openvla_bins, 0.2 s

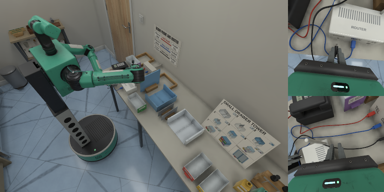R -119 -219 1607, -17 19 97, 94 -27 21, 14. L -297 -118 1591, 51 28 81, 50 67 -55, 10. Base. Camera 1190, -2 -63 -77

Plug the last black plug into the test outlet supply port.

128 129 130 128 128 128 32 128 128 128 128 128 128 0 128 128 128
